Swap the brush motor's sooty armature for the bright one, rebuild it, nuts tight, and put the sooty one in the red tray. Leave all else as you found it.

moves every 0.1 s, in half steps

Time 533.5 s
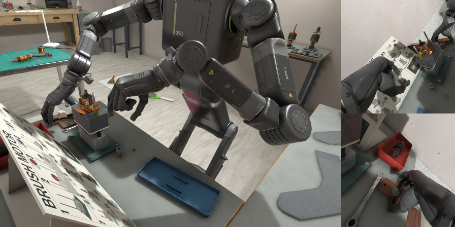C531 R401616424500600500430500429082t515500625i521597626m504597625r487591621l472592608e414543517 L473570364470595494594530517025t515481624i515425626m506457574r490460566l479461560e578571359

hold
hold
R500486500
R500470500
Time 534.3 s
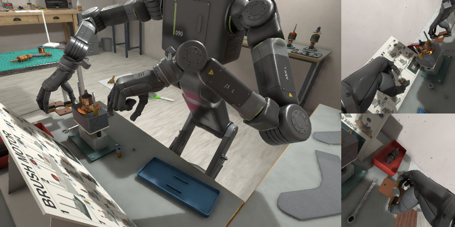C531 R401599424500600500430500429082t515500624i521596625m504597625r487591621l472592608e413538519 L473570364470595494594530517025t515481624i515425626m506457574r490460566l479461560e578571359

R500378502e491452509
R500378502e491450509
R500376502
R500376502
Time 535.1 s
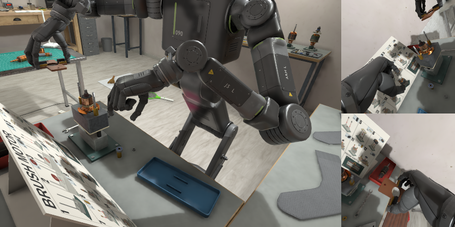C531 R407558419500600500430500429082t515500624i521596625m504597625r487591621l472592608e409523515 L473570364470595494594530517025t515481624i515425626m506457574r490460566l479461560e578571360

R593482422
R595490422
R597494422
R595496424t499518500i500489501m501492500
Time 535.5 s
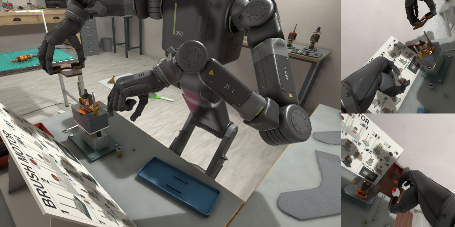C531 R426556404500600500430500429082t515500624i521596625m504597625r487591621l472592608e407524494 L473570363470595494594530517025t515481624i515425626m506457574r490460566l479461560e578571359

R592500427
R585508434e522502393
R560520454
R533530477
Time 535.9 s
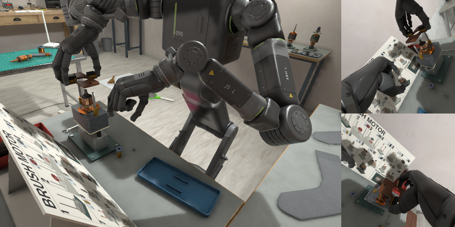C531 R440559392500600501430500429082t514500624i521596625m504597625r487591621l472592608e411525473 L473570363470595494594530517025t515481624i515425626m506457574r490460566l479461560e577571359

R512524496
R503510504t502519501
hold
hold
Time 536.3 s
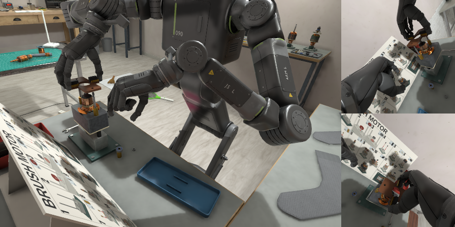C531 R441562392500600500430500429082t514500624i521596625m504597625r487591621l472592608e411527472 L473570363470595494594530517025t515481624i515425626m506457574r490460566l479461560e578571359

hold
hold
R500498502
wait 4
R501498504
hold
hold
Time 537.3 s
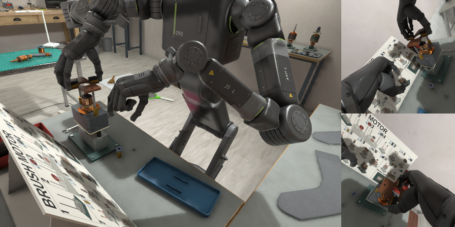C531 R440562392500600500430500429082t515500624i521596625m504597625r487591621l472592608e411527473 L473570363470595494594530517025t515481624i515425626m506457574r490460566l479461560e578571359

hold
R503498504504502499500
R505500503506504499500
hold
hold
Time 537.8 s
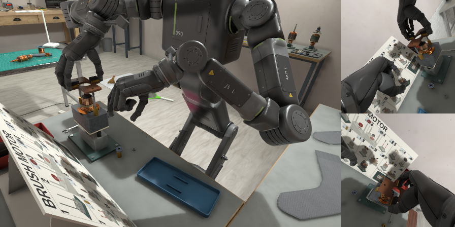C531 R441562392501600503429503430082t515500624i521596625m504597625r487591621l472592608e412527471 L473570363470595494594530517025t515481624i515425626m506457574r490460566l479461560e578571359

hold
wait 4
R500502502t502518500i499488501m499492500
R500508502
R501510504
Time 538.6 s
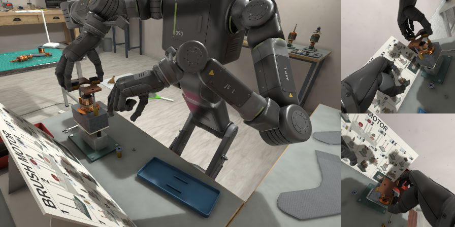C531 R441562392501600503429503430082t515500624i521596625m504597625r487591621l472592608e412527471 L473570363470595494594531517025t515481624i515425626m506457574r490460566l479461560e578571359

R500508502
R502504502
R502502502
hold
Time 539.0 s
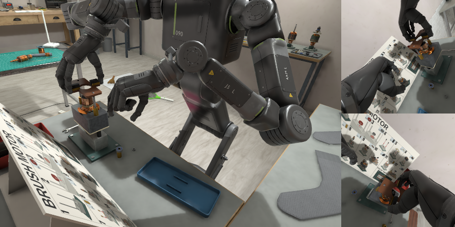C531 R441564392501600503429503430082t516499624i521596625m503596625r487591621l472592608e412528472 L473570363470595494594530517025t515481624i515425626m506457574r490460566l479461560e578571359

Rt500518501m501493500
hold
hold
hold
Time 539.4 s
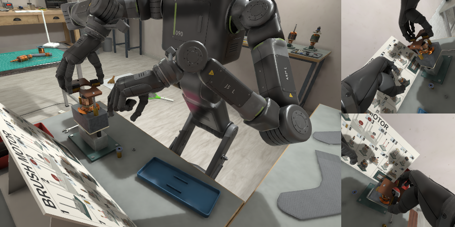C531 R441564392501600503429503430082t515499624i521596625m504596625r487591621l472592608e412528472 L473570363470595494594530517025t515481624i515425626m506457574r490460566l479461560e578571359

R500510502
R500524502
R500528502
R500522502
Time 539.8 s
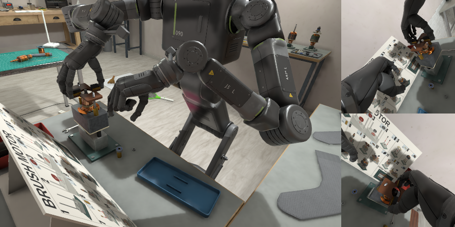C531 R441569392501600503429503430082t515499624i521596625m504596625r487591621l472592608e412530472 L473570363470595494594530517025t515481624i515425626m506457574r490460566l479461560e578571359

R502516502500500500500
R502512502t499519500
hold
hold
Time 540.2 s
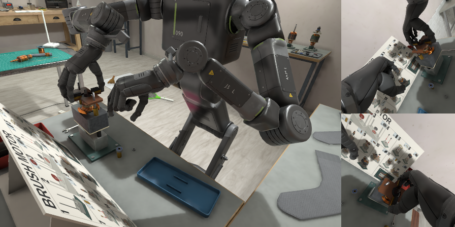C531 R441571392501600503429503430082t514499624i521596625m504596625r487591621l472592608e412532472 L473570363470595494594530517025t515481624i515425626m506457574r490460566l479461560e578571359

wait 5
R500502502
R501506504t501518501i500488501
R501510504
R501510504
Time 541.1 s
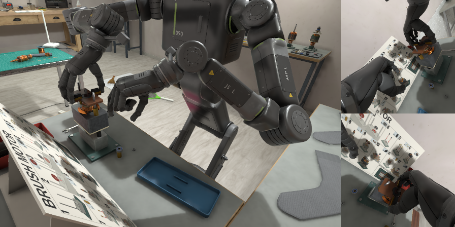C531 R441572392501600503429503430082t514499624i521596625m504596625r487591621l472592608e412532473 L473570363470595494594530517025t515481624i515425626m506457574r490460566l479461560e578571359

R500512502
R500512502
R502512502
R502508502
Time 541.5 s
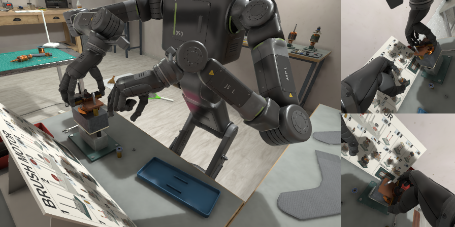C531 R441575392501600503429503430082t514499624i521596625m504596625r487591621l472592608e413534473 L473570363470595494594530517025t515481624i515425626m506457574r490460566l479461560e578571359

R502504502
hold
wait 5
Lt500501500i500499500
Lt500507501i501491501m499499511
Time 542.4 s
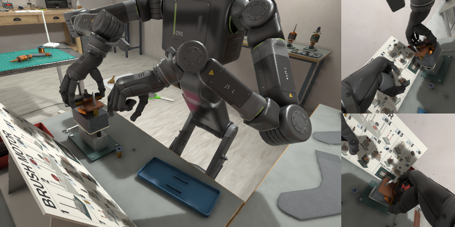C531 R441576392501600503429503430082t514499624i521596625m504596625r487591621l472592608e413534473 L473570363470595494594530517026t515481625i515425626m506457575r490460566l479461560e578571359

Lt500518501i504480501m498489532
Lt500526500i504477500m498460547
Lt501524497i506479497m501439537
Li506488497m502454517
